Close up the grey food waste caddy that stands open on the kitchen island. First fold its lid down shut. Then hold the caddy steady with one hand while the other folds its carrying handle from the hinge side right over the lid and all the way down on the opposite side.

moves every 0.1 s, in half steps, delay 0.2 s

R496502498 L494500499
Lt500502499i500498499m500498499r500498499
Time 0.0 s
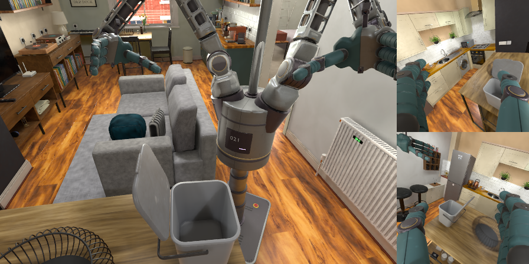C534 R435565461553511416421471446202t500381732i537616735m500616735r463616735e465487570 L596546386439513422426525562202t500620732i537383734m500383734r463383734e649480550

Lt500511493i500489494m500489494r500489494
R494500499 Lt500521485i500481489m500481489r500481489
L495500496t500525481i500473483m500473483r500473483
Lt500523482i500478485m500478485r500478485
Lt500515489
Lt500507495
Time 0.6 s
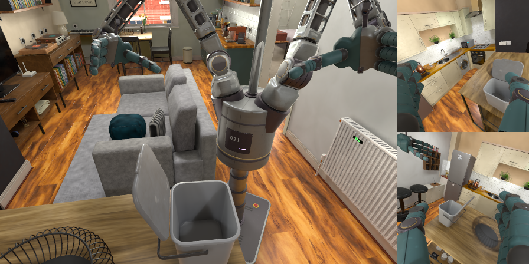C534 R434565461553511416421471446202t500381732i537616735m500616735r463616735e465487570 L596546386439513422426526562202t500642715i537357719m500357719r463357719e649480550

Lt500502498
Lt500498501i500502501m500502501r500502501
R498502497503502498500t500506500i500494500m500494500r500494500 L495506496502502499500
R498504494509504496500t500511500i500489500m500489500r500489500 L492518493503504498500
R501506492515506496500t500511500i500489500m500489500r500489500 L490538490503508498500t500499501
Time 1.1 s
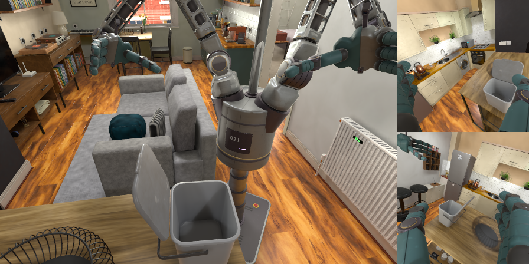C534 R434565461553511416421471446202t500381732i537616735m500616735r463616735e465487570 L596546386439513422426526562202t500649710i537353715m500353715r463353715e649480550

R503506490519506496500t500509499i500489499m500489499r500489499 L487556490505510496500
R506508488527510493500t500507499i500489499m500489499r500489499 L483574488508512497500
R506512485533514491500t500506500i500489500m500489500r500489500 L480588487509514496500
R510512483536518491500t500507500i500488500m500488500r500488500 L476598485509518496500
R513514480538518494500t500508500i500487500m500487500r500487500 L476602485510518497500
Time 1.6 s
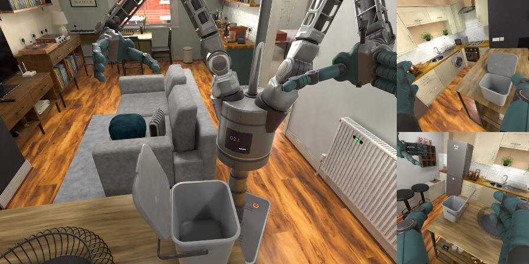C534 R437568458547526415415489449170t500397732i537596734m500596734r463596734e475481570 L593562384431519430434524571202t500647711i537354716m500354716r463354716e653476531

R513516478539520496500t500508500i500488500m500488500r500488500 L475604483512516496500
R513516478539520499500t500509499i500488500m500488500r500488500 L477602482512516496500
R513518478538520501500t500509499i500487500m500487500r500487500 L475602486510516497500
R515522476538522501500t500510500i500488500m500488500r500488500 L475604486510516497500
R519524471540522503500t500510500i500488500m500488500r500488500 L472604486510514497500
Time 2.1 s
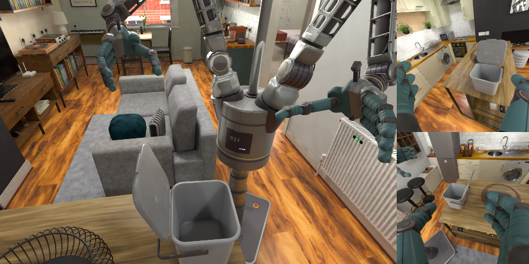C534 R441573453534553422407509466140t500409732i537577734m500577734r463577734e493475571 L588590381421526445448519583202t500647711i537354716m500354716r463354716e655477493

R521526467539520506500t500511500i500488500m500488500r500488500 L472604483509514498500
R521530462540520507500t500511500i500488500m500488500r500488500 L471604484510514500500
R523534458539520509500t500512500i500488500m500488500r500488500 L469602485510514500500
R522536456535518507500t500512500i500489500m500489500r500489500 L470592487507512500500
R522538456529516506500t500511500i500495500m500495500r500495500 L474580489506508501500
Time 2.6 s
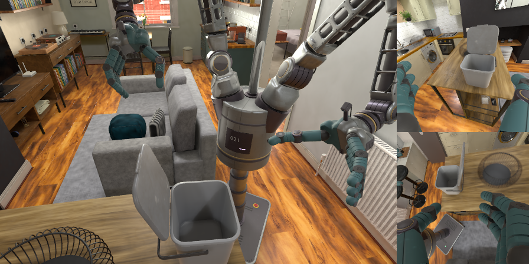C534 R448582444518580442402514489107t500423732i537559734m500559734r463559734e501472569 L581618378413529460462511592202t500647711i537354716m500354716r463354716e654490455

R521538457525516507500t500512500i500496500m500496500r500496500 L477572492506508501500
R521540457521516505500t500512500 L475568493504508499500e504558432
R523542453516516501500t500512500 L474568492504508499500
R522544449512516499500t500502500i500498500m500498500r500498500 L474570489504508502500
R522550439501520494500t500501500i500499500m500499500r500499500 L469580488504508502500
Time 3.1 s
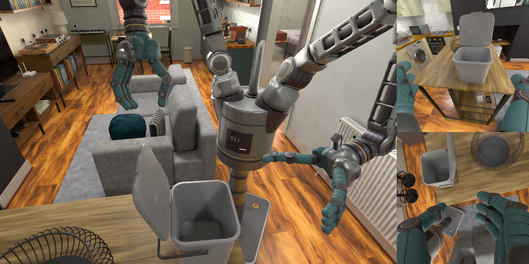C534 R455592433507592461401511508083t500440732i537552734m500552734r463552735e485477564 L575639376409528470471507595202t500647711i537354716m500354716r463354716e652507432

R523558431492526489500t500504500 L465594486504510502500
R523558433482526483500t500507500i500497500m500497500r500497500 L460600487505510504500
R517552442473526480500t500501500i500499500m500499500r500499500e475514496 L456598488504510505500
R508544457466522481500t500501500 L453594490504510505500
R502538469465518479500t500501500i500501500m500501500r500501500 L450586490502510506500
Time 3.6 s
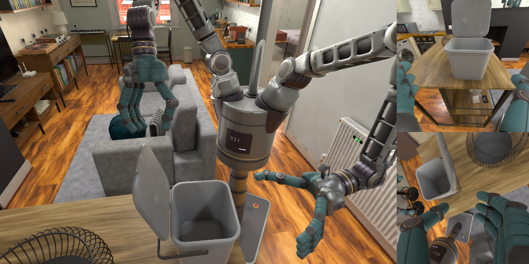C534 R462607415508588453407523528076t500445732i537550735m500550735r463550735e464486558 L566663373405524482482502598202t500647711i537354716m500354716r463354716e649533411

R498528477467514482500 L450574493501508504500
R491524482472512486500 L452560493501504502500
R490518487479508488500 L462542493500502500500
R491512492486504491500 L471528494500500500500
R493508498492502493500 L482514496
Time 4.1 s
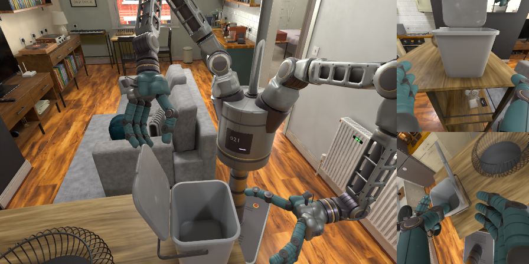C534 R463612408512572432415543531076t500446732i537550735m500550735r463550735e457491562 L555681372402519492492500600202t500647711i537354716m500354716r463354716e644554401

hold
hold
hold
hold
L496500498
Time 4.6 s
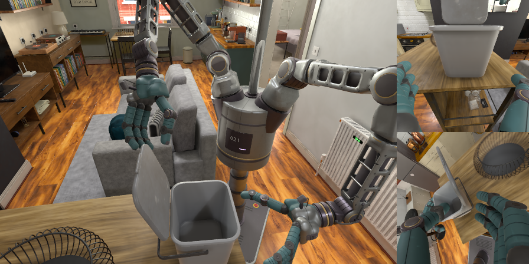C534 R463613408513568428417547530076t500446732i537550735m500550735r463550735e451496564 L553684371402519491491500600202t500647711i537354716m500354716r463354716e642558399

R494500499 L494500499
L493500498
hold
hold
hold
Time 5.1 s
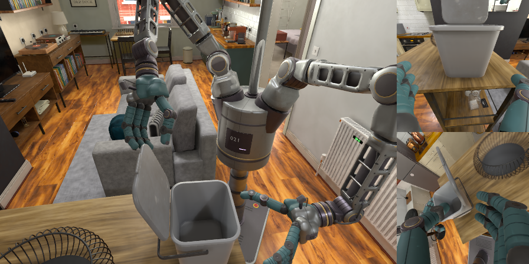C534 R463613408513569428417547530076t500446732i537550735m500550735r463550735e451496564 L552684371402519491491500600202t500647711i537354716m500354716r463354716e642558399

R496504491t500505500i500496500m500496500r500496500 L480500500
R496506478t500510500i500490500m500490500r500490500 L461500501t500496502i500501501m500501501r500501501
R495508466t500512500i500488500m500488500r500488500 L436504498t500497503i500502501m500502501r500502501
R494510462t500513500i500488500m500488500r500488500 L421510494t500497502i500501501m500501501r500501501
R497514462500502500500t500513500i500489500m500489500r500489500 L414514494t500494504i500503502m500503502r500503502
R497514465t500503499i500499500m500499500r500499500 L418514494t500500501i500502500m500502500r500502500
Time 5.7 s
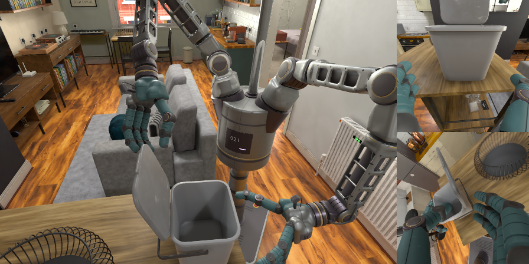C534 R463614403514568428417547530061t500453732i537542735m500542735r463542735e450497560 L545684371402519491491500600202t500645712i537355716m500355716r463355716e639559398

R497512470t500509497i500495499m500495499r500495499 L426512495t500499501i500500499m500500499r500500499
R497512475t500503500i500497500m500497500r500497500 L438512496t500496503i500501501m500501501r500501501
R497512480t500507499i500496499m500496499r500496499 L449510495t500501499i500501500m500501500r500501500
R496512485t500511497i500494498m500494498r500494498 L459508495i500501500m500501500r500501500
R496508491t500499500i500500501m500500501r500500501 L479504495
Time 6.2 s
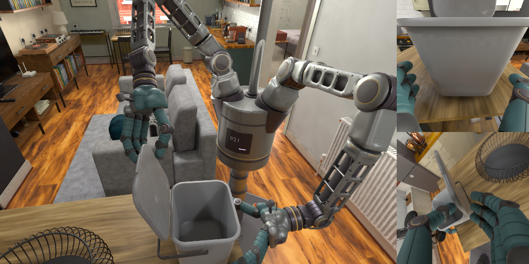C534 R464619394514569429417548530038t500466731i537532734m500532734r463532734e448499549 L523688369402518492492500600202t500642716i537357717m500357717r463357717e627565395

R496504498t500503499i500498500m500498500r500498500
Rt500494502i500502501m500502501r500502501 L498500501
Rt500495502
Rt500495503
Rt500498501
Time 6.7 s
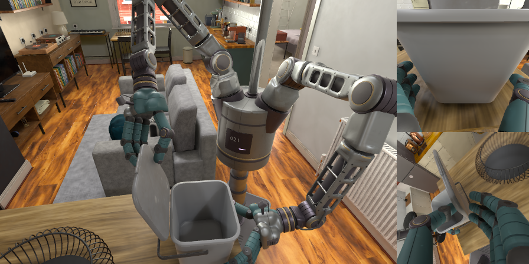C534 R464620392513569428417547530032t500470730i537530734m500530734r463530734e448499547 L520688369402519491491500600202t500644714i537358717m500358717r463358717e626565395

R493502498 L496500498
R492502499
Rt500501500
hold
hold
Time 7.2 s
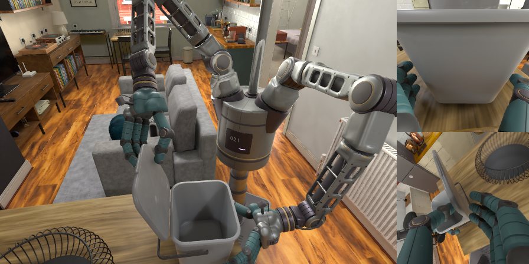C534 R463620392513569428417547530037t500466732i537531734m500531734r463531734e448499547 L520688369402519491491500600202t500644714i537358717m500358717r463358717e625565395

R502498499498496504500 Lt500496503i500505503m500505503r500505503
R509496498498492507500 Lt500491508i500510508m500510508r500510508
R513496500497492510500 Lt500489509i500512509m500512509r500512509
R514494499496490511500 Lt500489509i500512509m500512509r500512509
R520492500495486514500 Lt500488509i500513509m500513509r500513509
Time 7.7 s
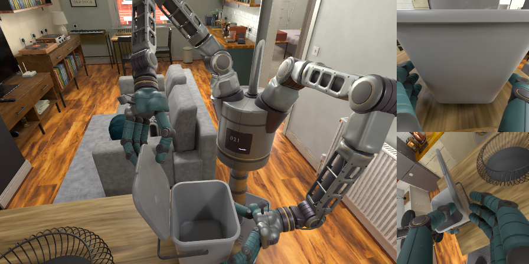C534 R465619392513568428415545527036t500466732i537531734m500531734r463531734e448498547 L520688369402519491491500600202t500640718i537364722m500364722r463364722e626565395

R526490501494480519500 Lt500489508i500512508m500512508r500512508
R534486499492476523500 Lt500488507i500512506m500512506r500512506
R540486500490472527500 Lt500499500i500513503m500513503r500513503
R546490501488470531500r500499501 Lt500502498i500501500m500512501r500512501
R547494503489470533500 Li500497500m500501501r500511501
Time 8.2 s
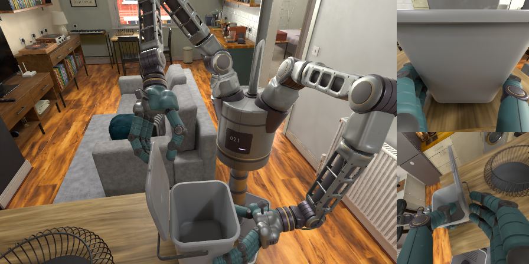C534 R473616392513566426405529508036t500466732i537531734m500531734r463532734e452495547 L520688369402519491491500600202t500625729i537380733m500382734r463382734e625565395

R546498501489470533500 Lt500495502i500504502m500500501r500499501
R546502501491468532500 Lt500486506i500511504m500503502r500500502
R544506502491468532500 Lt500479508i500515504m500510503r500504503
R541508502489470533500 Lt500480508m500511504r500509503
R541512502489470533500r500500499 Lt500477509i500516503m500515503r500513502
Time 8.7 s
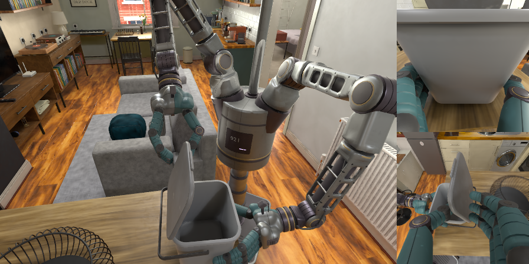C534 R488616392515562423402497478036t500466732i537531734m500531734r463531735e460490544 L520688369402519491491500600202t500625728i537383734m500387735r463389735e626565395

R541514502489470533500
R538518501491470532500 Lr500511502
R536522501491472532500
R534526499489472533500e535492454
R536528501489470533500e533494451
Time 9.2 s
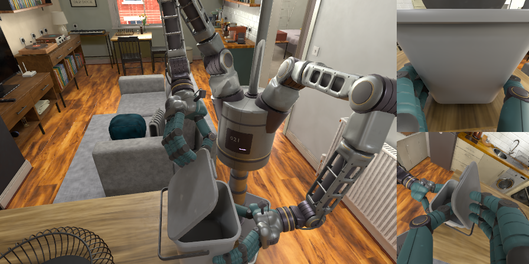C534 R501620393519558421419464454036t500466732i537531734m500531734r463531734e467486536 L520688369402519491491500600202t500625728i537386733m500388734r463391735e625565395

R534530499489470533500e526498451
R529532499489472533500e522502449
R527534500491474532500e521506447
R524534499491474532500e519506449
R520532497491476529500e520508450
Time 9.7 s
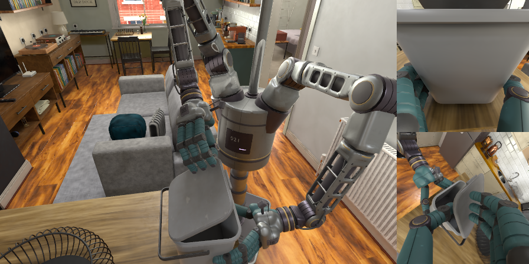C534 R512629393523556420454434441036t500466732i537531734m500531734r463531734e472487522 L520688369402519491491500600202t500625728i537386733m500388734r463391735e625565395

R516532498492478526500t500500499e520508453
R512528499492480523500e519508456
R512526499493482520500e519508459
R509526498495484516500e519508461
R506522501496486515500e516506468
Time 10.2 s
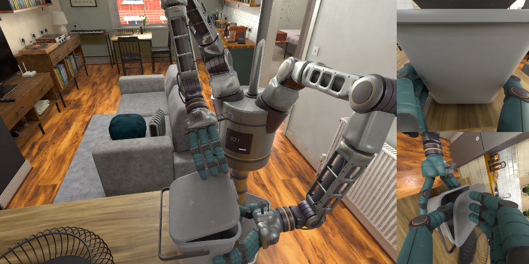C534 R518637393526554420484421441037t500466731i537531734m500531734r463531734e474491511 L520688369402519491491500600202t500625728i537386733m500388734r463391735e625565395

R495514514497492510500t500501500e510500487
R481506529
R476506535504498502500
R479508528509498506500
R488508517522496513500
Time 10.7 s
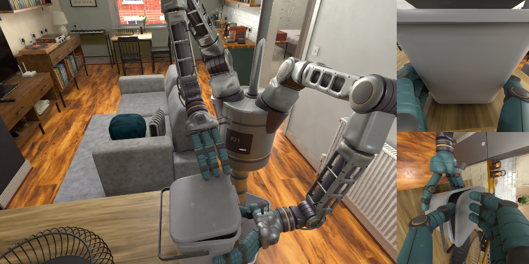C534 R517640398527555421496419442036t500466731i537531734m500531734r463531734e473491510 L520688369402519491491500600202t500625728i537386733m500388734r463391735e625565395

R495504504535494521500
R502500493543494525500
R504500489543494528500
R503502488534494522500
R500508490524496515500
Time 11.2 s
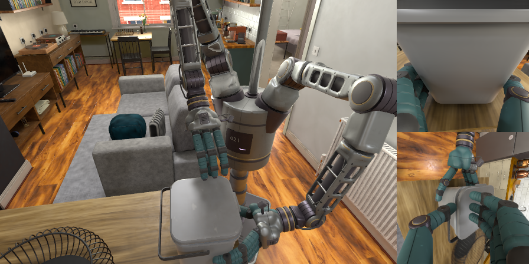C534 R516643400518580442513440421036t500467731i537531734m500531734r463531734e483484516 L520688369402519491491500600202t500625728i537386733m500388734r463391735e625565395

R496518495
R496524498502500503500
R494526499
R494524499
R496520501
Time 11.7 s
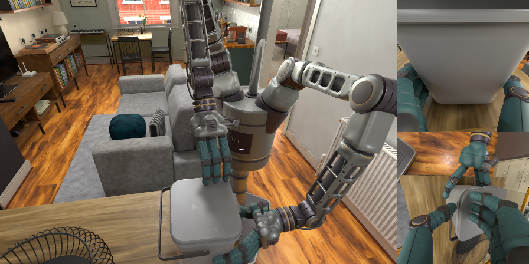C534 R517647399513586451519450416036t500467731i537531734m500531734r463531734e489484510 L520688369402519491491500600202t500625729i537385733m500388734r463391735e625565395

hold
R496512498m500498501r500498501 Lm500516504
Rr500497501
R496508498t500502501i500501501m500500501r500500501
R496496501505502496500t500501500i500499500m500499500r500499500
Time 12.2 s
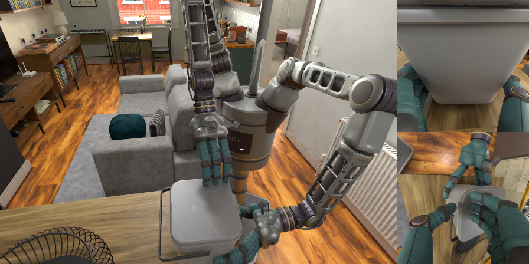C534 R517648400512586450519449416037t500467731i537531734m500532735r463532735e491484509 L520688369402519491491500600202t500624729i537385733m500388734r463390735e625565395

R494484502507504492500t500503499m500498499r500498499
R489476506506510485500t500504499i500496499m500496499r500496499
R486478511506514481500t500505499
R482482513506516478500t500500501i500499500m500499500r500499500e451510529
R482484513507516475500t500501500r500499500e453510527
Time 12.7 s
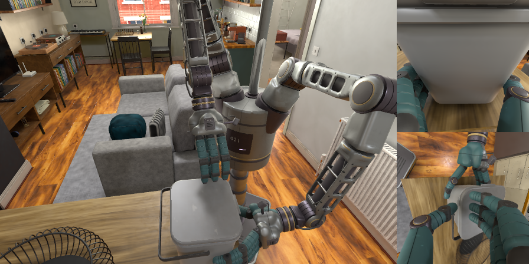C534 R516644401516587453509451413030t500471731i537529734m500529734r463530734e483485515 L520688369402519491491500600202t500624729i537385733m500388734r463390735e625565395

R480486513507516472500t500498501m500500501e451514524
R473490510507518472500t500501500m500499500
R467494509507520472500t500505498i500498499m500497499r500498499
R467496509507520472500t500499501i500500501m500499500r500500501e457520519
R464498509507520470500t500498501i500499501r500499501e460520517
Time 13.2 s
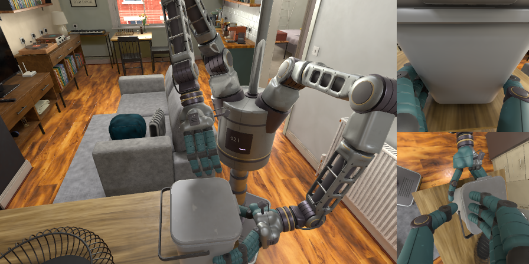C534 R511640405526585455483458411028t500472731i537529734m500528734r463529734e469489523 L520688369402519491491500600202t500624729i537385733m500388734r463391735e625565395

R454502509509528461500i500499501e456524515
R444504509511534454500r500499500e452528513
R436510508513538448500e450532507
R431516504514542442500e444544504
R428520501514544442500e433554507
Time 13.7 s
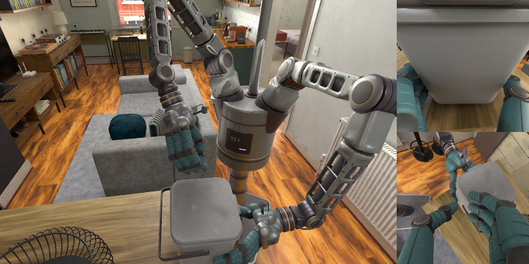C534 R500640408543577453446480418030t500470732i537528735m500528735r463528735e457495528 L520688369402519491491500600202t500624729i537385733m500388734r463391735e625565395

R424524502516546441500
R426526500516548438500
R428530501516550438500
R430532497515550439500
R431534494516550441500
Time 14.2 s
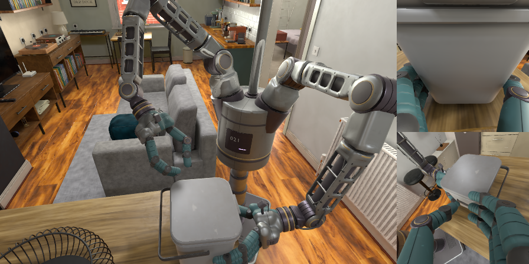C534 R482645408558557442419531450030t500470732i537528735m500528735r463528735e439511531 L520688369402519491491500600202t500624729i537385733m500388734r463391735e626565395

R434536494516550441500
R436538490516550441500 Lt500479508m500516504
R442538488516546444500
R451534484514542448500
R466528481512536459500
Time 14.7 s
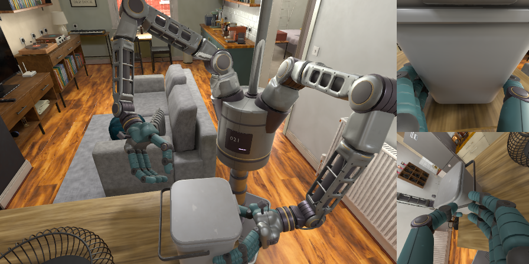C534 R467652406555538425434574489030t500470732i537528735m500528735r463528735e427527534 L520688369402519491491500600202t500625729i537385733m500388734r463391735e626565395

R483522480509526471500
R495514486505516484500
hold
hold
hold
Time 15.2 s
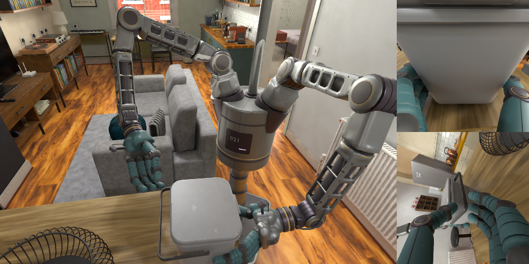C534 R461658402545530416458590509030t500470732i537528735m500528735r463528735e420539536 L520688369402519491491500600202t500625729i537385733m500388734r463391735e625565395

R496502498
R500506490
R509512478500500503500
R518516467498500504500
R520518460496500505500
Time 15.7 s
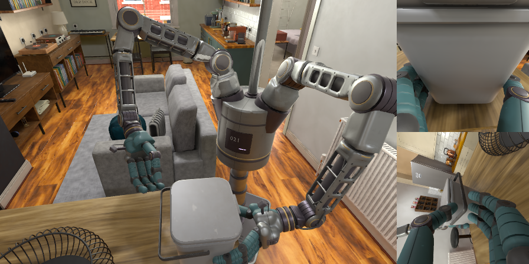C534 R461658400545530416457590509030t500470732i537528735m500528735r463528735e420539535 L520688369402519491491500600202t500625729i537385733m500388734r463391735e626565395

R517508465496498508500
R509492478496498511500
R503476490493496518500
R500466497489492526500
R504458499484488532500
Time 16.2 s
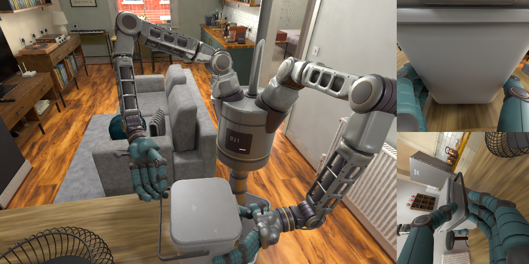C534 R466659393545530416450587504030t500470732i537528735m500528735r463528735e419543530 L520688369402519491491500600202t500625729i537385733m500388734r463391735e625565395

R507454500480484537500
R514448499476482545500
R523438501473478550500
R537432503470476557500
R550432503466472565500
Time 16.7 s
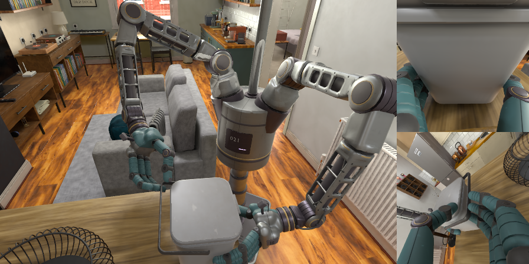C534 R471644393545531416421557478030t500470732i537528735m500528735r463528735e424530535 L520688369402519491491500600202t500625729i537385733m500388734r463391735e626565395

R564434505463470567500
R575442507461470569500
R582456509462470566500
R584470510465470561500m500499500
R583482508467472557500 Lt500480508i500516505m500517505r500512503
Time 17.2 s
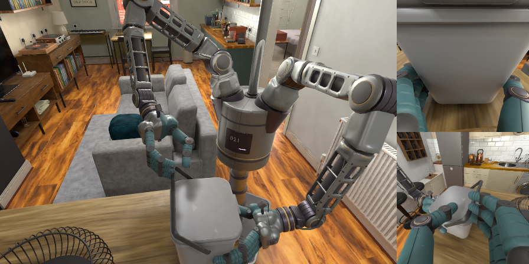C534 R487629395546532417414495450030t500470732i537528735m500528735r463528735e432518538 L520688369402519491491500600202t500625729i537385733m500388734r463391735e626565395

R582494506468472554500
R579504509471474551500
R574514510471476549500
R572524509471476549500e512502446
R563530508473476547500e513506440
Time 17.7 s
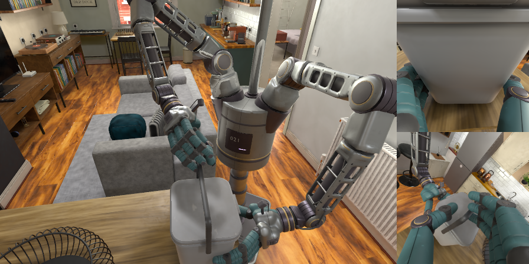C534 R510626398549532419446439443029t500470732i537528735m500527735r463527735e438512534 L520688369402519491491500600202t500625729i537386733m500388734r463391735e625565395

R541524505482484533500e514502452
R518516501492490516500e513500470
R507510502497494510500e510498480
R504510502496494508500e509498478
R506510501496496508500e509500476
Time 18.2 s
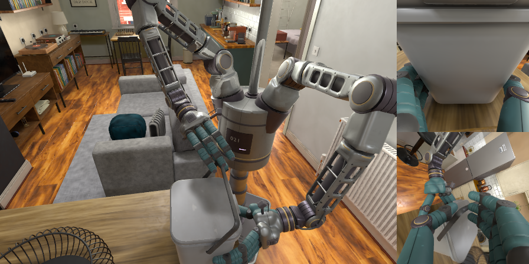C534 R524632400551533421478416451029t500470732i537527735m500527735r463527735e439513523 L520688369402519491491500600202t500626728i537386733m500388734r463391735e625565395

R507512500496496508500e513498473
R507510500496496508500e523490468
R507510500496496508500e533482463
R507510500496496508500e545476454
R507512500494496509500e559468442
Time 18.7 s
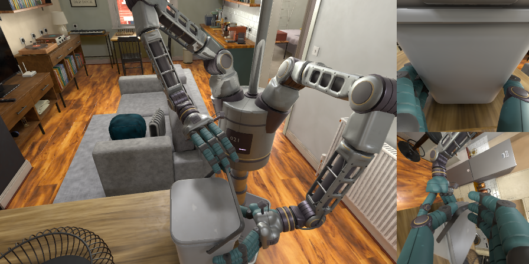C534 R527635400552533421485413454029t500470732i537527735m500527735r463527735e441514519 L520688369402519491491500600202t500626728i537386733m500389734r463391735e626565395

R507510500496496511500e572462439
R509510498497496510500e579462439
R509510498497496510500e585466437
R506510498496496511500e590470436
R506510498494496509500e593474434
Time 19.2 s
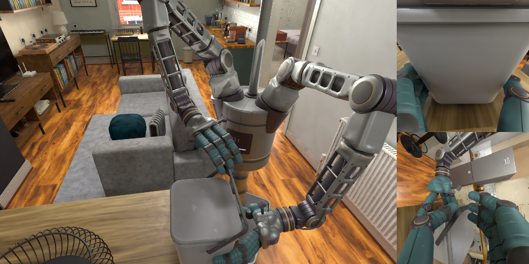C534 R530638401553533422495410458029t500470732i537527735m500527735r463527735e454507506 L520688369402519491491500600202t500626728i537386733m500388734r463391735e625565395

R505512496494498509500e599480432
R505516496496498511500e603486431
R506516498496498511500e609490432
R506514498494496509500e614496433
R506516498494496509500e614504435
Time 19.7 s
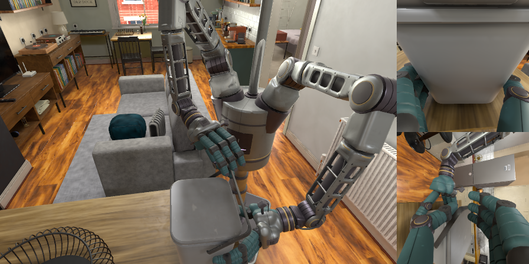C534 R532642402553534423506407463029t500470732i537527735m500527735r463527735e481502486 L520688369402519491491500600202t500626728i537386733m500389734r463391735e625565395

R505516496494498509500e614510438 Li500514504
R505516496494498509500e615516440
R506516498493498510500e614524443
R504516499493498510500e613530448
R506518501494498509500e611534452
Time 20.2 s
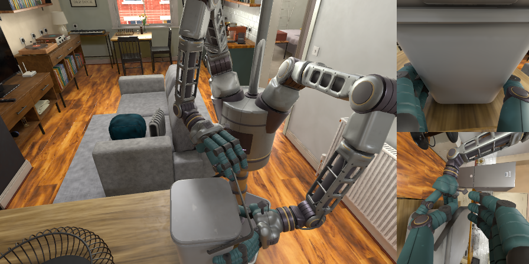C534 R534645402554535424515407468029t500470732i537527735m500527735r463527735e502505474 L520688369402519491491500600202t500626728i537386733m500388734r463391735e625565395

R506518498494496509500e611542455
R506524498491494512500e626560449
R504530499488494514500e641582445
R506532501486494515500e643594451
R506532501486494515500e637600460
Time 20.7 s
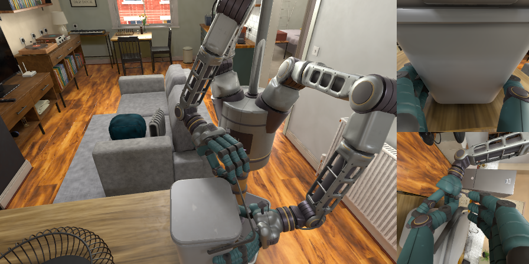C534 R536651402555536425529407476029t500470732i537527735m500527735r463527735e536520457 L520688369402519491491500600202t500626728i537386733m500388734r463391735e625565395

R503532500488494514500e627602470
R501534502488492517500e619610479
R500538500486492518500e612620487
R498538501485492516500e604622493
R498538501486492515500e583610501
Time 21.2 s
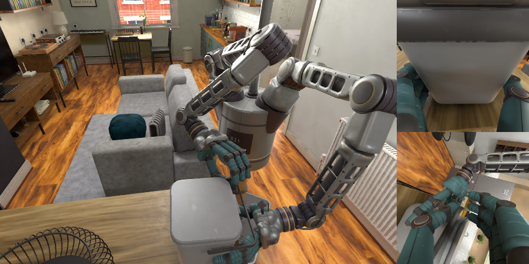C534 R538657403556538426544411487029t500470732i537527735m500527735r463527735e560543450 L520688369402519491491500600202t500626728i537386733m500388734r463391735e625565395

R494534499490496513500e563582508
R494522499e540544510
R494508499497502502500e523508511
hold
hold
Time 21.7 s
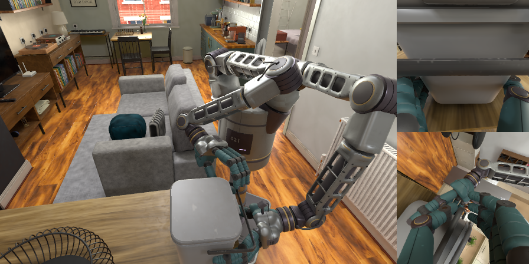C534 R538664403555538426554416498029t500470732i537527735m500527735r463527735e576569448 L520688369402519491491500600202t500626728i537386733m500388734r463391735e625565395

R497502500
Lt500481508m500516504r500510503
R498498501506504495500t500494500i500506500m500506500r500506500 Lt500491504i500506502m500508502r500505501
R499496506514510489500t500489500i500511500m500511500r500511500 Lt500499500i500499500m500499500r500499500
R502492509522516486500t500484500i500516500m500516500r500516500 Lt500501500
